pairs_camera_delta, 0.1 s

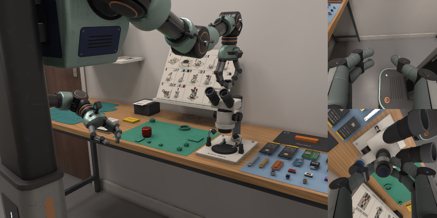R 256 -108 1227, 2 96 26, -92 12 -37, 24, tips 0 -21 145, 12 21 146, -12 19 147. L -186 109 1099, 65 60 -48, -70 22 -68, 30, tips 0 24 145, 12 -23 146, -12 -23 146. Base. Camera 532, -3 -96 -27

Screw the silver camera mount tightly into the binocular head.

R: position x=+1 y=+4 z=+0 grip=-15 thumb thumb_x=+0 thumb_y=+13 thumb_z=-5 index index_x=+0 index_y=-10 index_z=-3 middle middle_x=+0 middle_y=-12 middle_z=-4 | L: position x=+0 y=+0 z=+0 rotation rx=+0.1 ry=+0.0 rz=+0.1 grip=+1 thumb thumb_x=+0 thumb_y=+0 thumb_z=+0 index index_x=+0 index_y=+0 index_z=+0 middle middle_x=+0 middle_y=-1 middle_z=+1 | base forward=+0 left=+0 turn_left=+0.0
